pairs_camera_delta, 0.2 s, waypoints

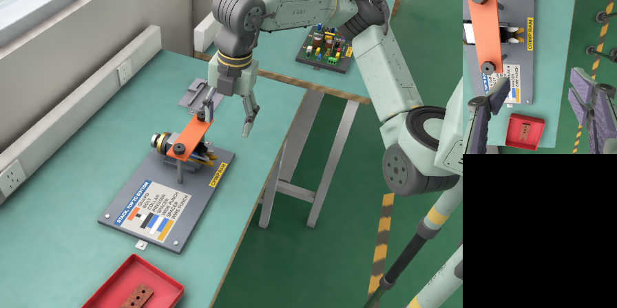R -6 -71 851, -8 70 71, 94 29 -18, 75. Base. Camera 806, 6 -70 -71

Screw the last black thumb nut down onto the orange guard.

position x=+18 y=-2 z=-9 rotation rx=-0.2 ry=+0.4 rz=-0.7 grip=+6
